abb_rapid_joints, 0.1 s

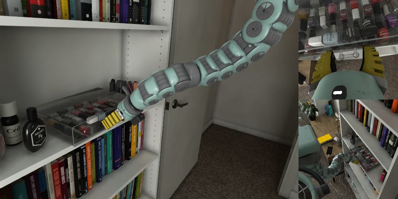R joints -68 3 18 16 -6 -18 69, 640 197 30, 70 4 -71, 5 -100 -1, 62. Torso joints 975. Camera 195 682 348, 51 -79 -34, -83 -55 6
MoveAbsJ [-68.5,3.2,17.7,16.2,-6.0,-18.3,69.0], vmax, fine, tool0;
g_MoveTo 61.8;
Set_torso [974.8];

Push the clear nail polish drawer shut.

MoveAbsJ [-68.3,3.4,17.8,15.9,-6.1,-18.1,69.0], vmax, fine, tool0;
g_MoveTo 60.1;
